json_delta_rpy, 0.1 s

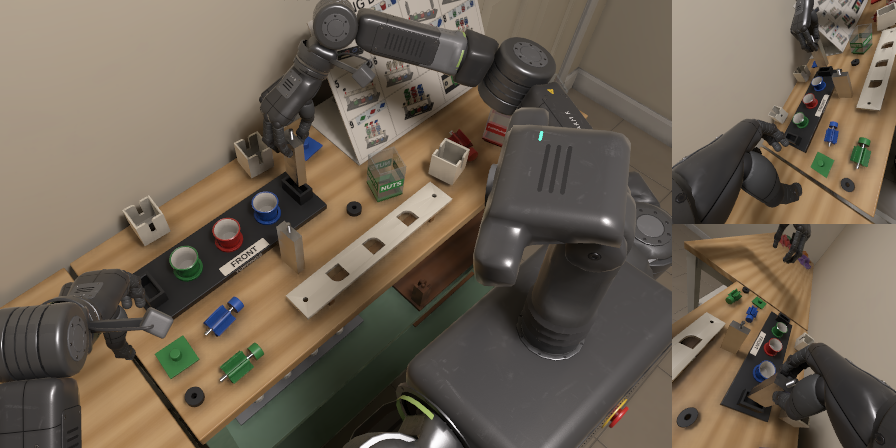R 554 -43 162, -1 0 -100, 8 100 0, 11, tips 15 34 124, 24 60 126, 6 60 125, -10 42 56, -22 41 51. L 401 340 215, -1 0 -100, -84 55 1, 57, tips 15 -11 124, 24 -82 125, 6 -83 125, -10 -40 66, -22 -39 59. Base. Camera -15 331 905, 43 -36 -83, -65 -76 -1

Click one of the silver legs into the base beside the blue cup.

{"right": {"position": {"x": 0.4, "y": -0.4, "z": -5.1}, "rotation": {"roll": 0.1, "pitch": 0.0, "yaw": 1.0}, "grip": 0.00}}
